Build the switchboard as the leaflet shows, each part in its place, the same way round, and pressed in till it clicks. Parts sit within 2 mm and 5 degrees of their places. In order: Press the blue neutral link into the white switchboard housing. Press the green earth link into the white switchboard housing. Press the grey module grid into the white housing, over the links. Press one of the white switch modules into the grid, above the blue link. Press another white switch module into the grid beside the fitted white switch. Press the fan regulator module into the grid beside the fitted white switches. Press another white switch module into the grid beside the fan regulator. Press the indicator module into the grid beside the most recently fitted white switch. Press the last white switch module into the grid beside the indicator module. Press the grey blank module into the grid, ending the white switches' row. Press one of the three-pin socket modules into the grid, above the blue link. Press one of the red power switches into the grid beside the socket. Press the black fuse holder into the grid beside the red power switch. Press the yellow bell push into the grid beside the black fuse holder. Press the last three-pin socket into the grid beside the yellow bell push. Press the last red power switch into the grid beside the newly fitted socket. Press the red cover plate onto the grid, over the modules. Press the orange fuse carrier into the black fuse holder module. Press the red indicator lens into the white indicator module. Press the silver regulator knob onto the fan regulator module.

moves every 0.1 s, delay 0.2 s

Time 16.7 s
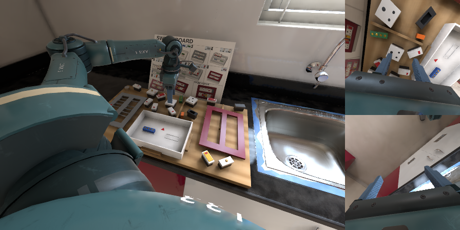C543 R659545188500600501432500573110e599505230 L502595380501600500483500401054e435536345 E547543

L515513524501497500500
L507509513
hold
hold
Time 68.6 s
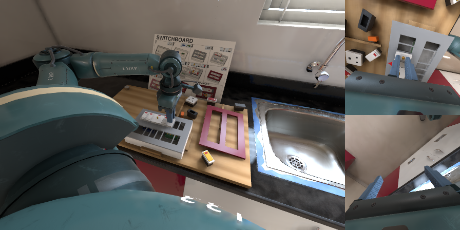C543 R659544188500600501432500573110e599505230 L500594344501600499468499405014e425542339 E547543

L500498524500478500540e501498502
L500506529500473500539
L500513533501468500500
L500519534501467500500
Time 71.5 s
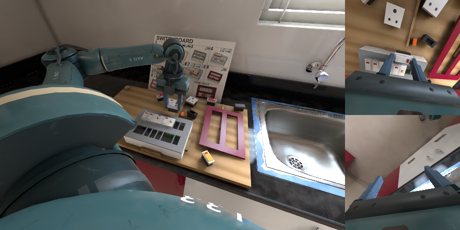C543 R659545188500600501432499573110e599505230 L503592357501600499596499473044e428542341 E547543

L503495484500458500500
L504495484499458500500
L504495484499457500500
L504495484500458501500
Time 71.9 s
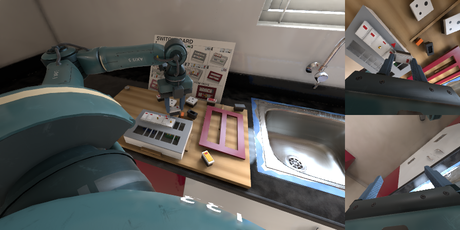C543 R659545188500600501432499573110e599505230 L504590350501600500593499536044e429541341 E547543

L504496485500460501500
L503502488500467500500
L502508492500477500500
L501506496499488500500
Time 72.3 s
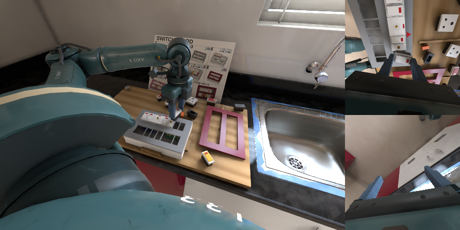C543 R659545188500600501432499573110e599505230 L506588343500600500554500584044e431541342 E547543

hold
hold
hold
hold
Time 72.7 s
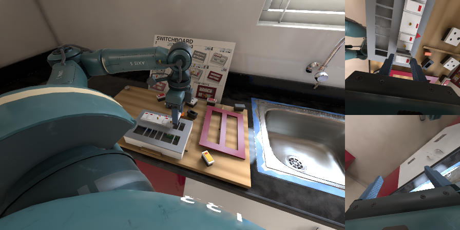C543 R659545188500600501432499573110e599505230 L506590341500600499534501594044e431542343 E547543

L500506500
L500511500
L500512500
L500512500
L500512500501500499500
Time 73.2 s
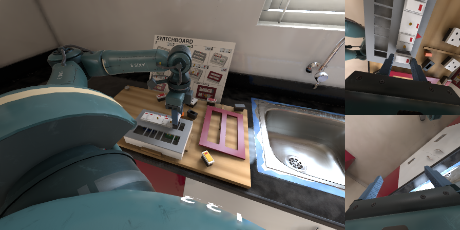C543 R659545188500600501432499573110e599505230 L506592341500600499534501594044e431543343 E547543

L500512500
L500511500
L500512500
L500512500
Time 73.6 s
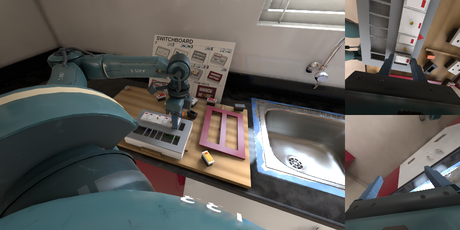C543 R659545188500600501432499573110e599505230 L506598341501600500534500594044e430544342 E547543

L500511500e502498501
L500511500
hold
hold
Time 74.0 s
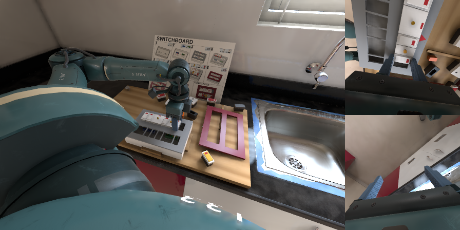C543 R659545188500600501432499573110e599505231 L507600341501600500534500594044e431543343 E547543

hold
L500506500
L500502500500500500510
L500501500500500500508
hold
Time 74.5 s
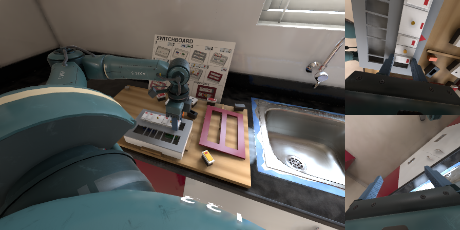C543 R659545188500600501432499573110e599505230 L506600341501600500534500594044e430543342 E547543

hold
L500496500
L502483501500501500500
L505470503500503500500
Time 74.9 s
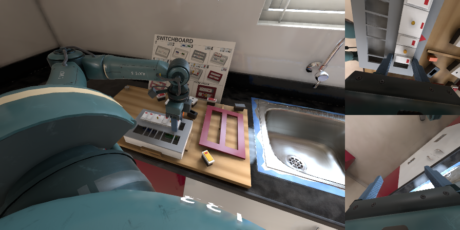C543 R659545188500600501432499573110e599505230 L506600341501600500534500594052e430543342 E547543

L511470507500507500500
L518477512500512500503
L527486517500517500500
L534494521500521500500
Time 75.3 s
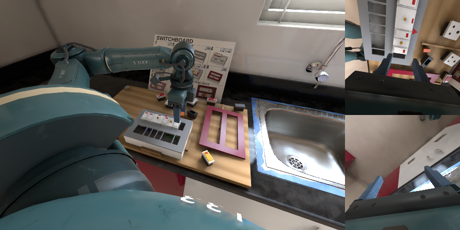C543 R659545188500600501432499573110e599505230 L510589343501600500541500591052e433541344 E547543

L541502526500526500500
L546508529500529500500
L548511530500530500500
L548511531501531500500
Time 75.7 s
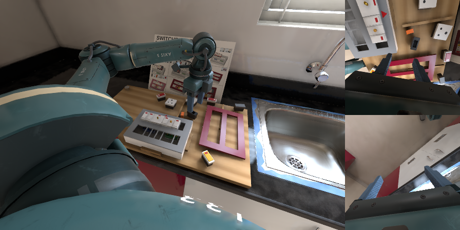C543 R659545188500600501432500573110e599505230 L526587353501600499570500571055e448542349 E547543

L548511531501531499500
L549511531501530499500e552498496
L547511530501529499500
L544510528501528499500
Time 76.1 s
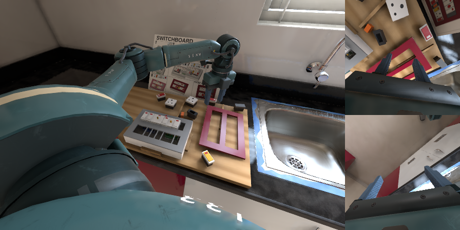C543 R659545188500600501432500573110e599505230 L548592366501600498595500531055e471544351 E547543

L537513524502524499500
L528516519502518500500
L516512512501510500500
hold
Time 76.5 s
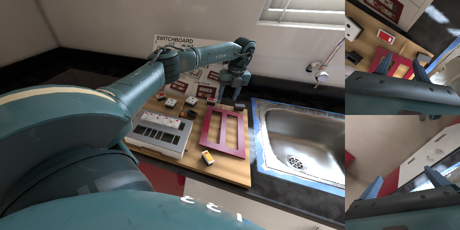C543 R659545188500600501432500573110e599505230 L565597377501600499600499493055e495544345 E547543

hold
hold
hold
hold
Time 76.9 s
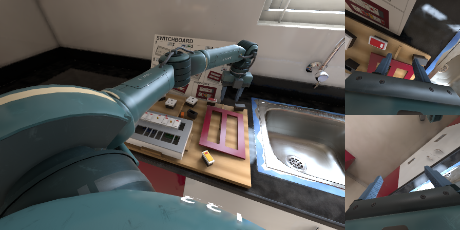C543 R659545188500600501432500573110e599505230 L568599379501600499599499487055e503544341 E547543

B501499500
B504493500
B509484500
B514478500
B515476501
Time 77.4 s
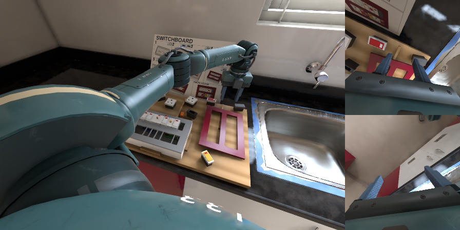C543 R659544188500600501432500573110e600505230 L568599379501600499599499487055e503544341 E547543

B514478501
B509484500
hold
L499500500
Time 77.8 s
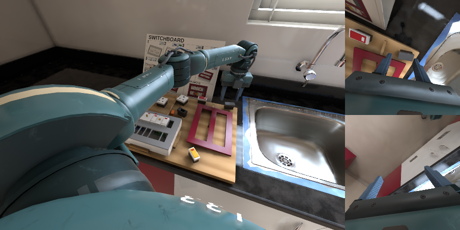C543 R659545188500600501432499573110e599505230 L568599379501600499599499488055e502544342 E547543

hold
hold
hold
hold
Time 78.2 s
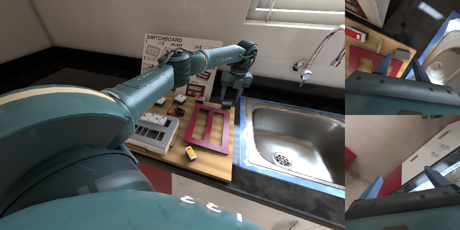C543 R659544188500600501432500573110e599505230 L568599379501600499599499488055e503544341 E547543

hold
L500506500
L500512501
L500515501
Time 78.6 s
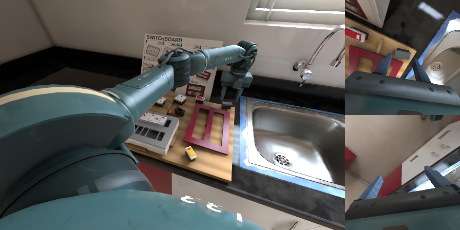C543 R659545188500600501432500573110e599505230 L568599379501600499599499488055e503544341 E547543

L500514500
L500509500
L500504500501499500478
hold
